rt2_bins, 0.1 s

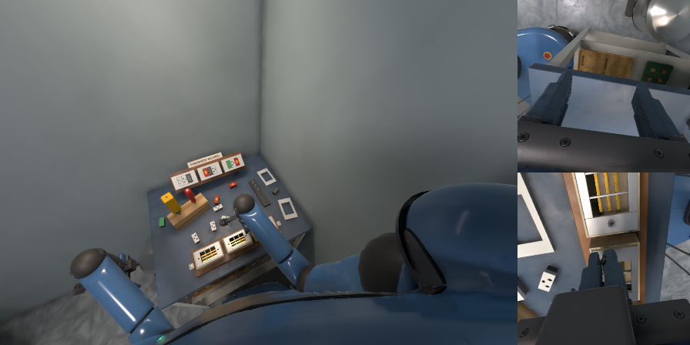R 399 -55 92, 1 0 -100, -98 -21 -1, 8. L 341 400 94, 0 0 -100, 99 17 0, 72. Base. Camera 103 -21 851, 60 -18 -78, -28 -96 0

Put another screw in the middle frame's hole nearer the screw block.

0 125 131 126 128 128 128 241 128 128 128 128 128 128 59 128 128 128
